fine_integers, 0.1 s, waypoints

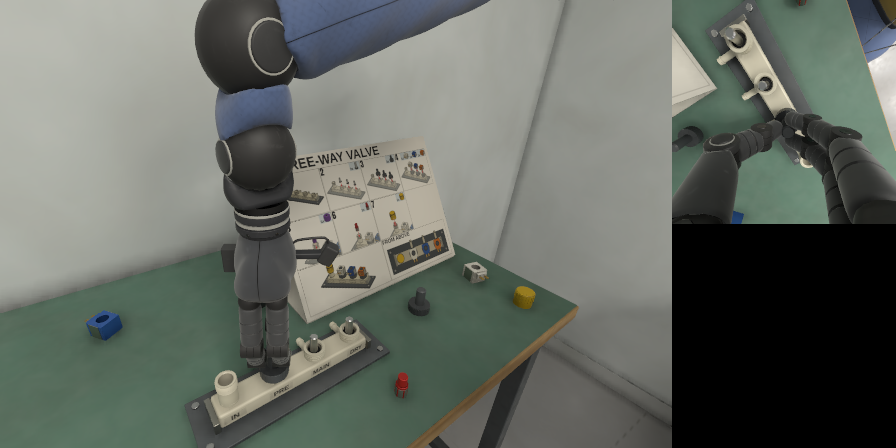R 700 -41 85, 0 0 -100, -71 71 0, 1, tips 0 -13 176, 15 10 177, -15 12 178. Base. Camera 412 152 439, 60 -66 -45, -73 -68 2
69994,-4141,8500,-12020,29011,21,143,0,-1267,17607,1517,1034,17713,-1517,1218,17759,0,0,0

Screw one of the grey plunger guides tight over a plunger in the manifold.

69803,-4145,8581,-5727,30879,35,0,0,-89,16999,1517,193,17348,-1517,239,17327,31,21,3
